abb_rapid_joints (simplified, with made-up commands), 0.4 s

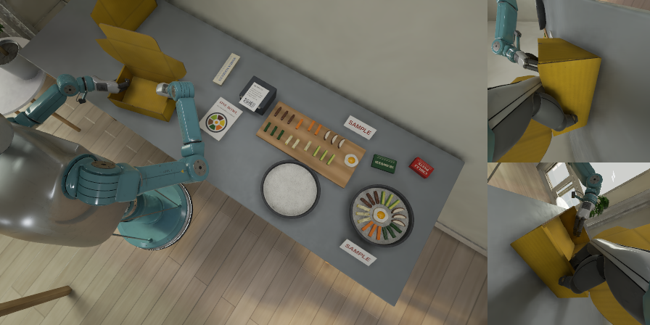R joints 32 30 -29 97 68 -68 -68, 502 -137 64, 34 9 -94, 1 99 10, 4, tips 15 35 124, 19 53 125, 4 54 125. L joints 16 26 -29 106 45 -43 -81, 508 109 41, 76 -3 -65, 1 100 -3, 5, tips 12 -35 123, 21 -55 124, 4 -56 124. Torso joints 322. Base. Camera 63 -655 1066, 24 12 -96, 31 -95 -5
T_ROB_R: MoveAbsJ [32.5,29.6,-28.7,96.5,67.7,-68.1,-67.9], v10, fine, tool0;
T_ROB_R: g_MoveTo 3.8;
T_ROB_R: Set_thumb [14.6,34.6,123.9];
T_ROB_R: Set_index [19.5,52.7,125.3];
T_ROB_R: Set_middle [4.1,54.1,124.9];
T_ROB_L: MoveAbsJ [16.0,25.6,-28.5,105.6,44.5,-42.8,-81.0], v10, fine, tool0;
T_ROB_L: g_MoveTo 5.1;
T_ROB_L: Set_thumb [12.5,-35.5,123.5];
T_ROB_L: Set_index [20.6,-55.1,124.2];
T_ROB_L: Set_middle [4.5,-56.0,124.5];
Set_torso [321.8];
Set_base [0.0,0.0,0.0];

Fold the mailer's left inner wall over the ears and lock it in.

T_ROB_R: MoveAbsJ [32.8,29.5,-28.7,96.2,67.7,-68.1,-67.9], v10, fine, tool0;
T_ROB_R: g_MoveTo 0.0;
T_ROB_R: Set_thumb [18.6,63.6,111.9];
T_ROB_R: Set_index [19.6,34.4,116.5];
T_ROB_R: Set_middle [4.5,46.9,121.2];
T_ROB_L: MoveAbsJ [15.4,25.4,-29.2,103.3,44.6,-40.0,-83.0], v30, fine, tool0;
T_ROB_L: g_MoveTo 0.0;
T_ROB_L: Set_thumb [16.4,-51.8,117.8];
T_ROB_L: Set_index [20.3,-45.8,121.1];
T_ROB_L: Set_middle [4.5,-50.5,122.4];
Set_base [0.1,0.0,0.0];
